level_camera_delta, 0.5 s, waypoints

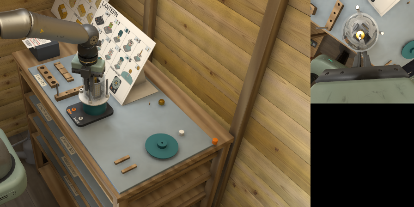R -170 922 1112, 0 100 0, 99 0 -17, 6. Camera 1100, 5 66 75, 100 -8 0

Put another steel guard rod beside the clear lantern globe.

R500501500500500500515
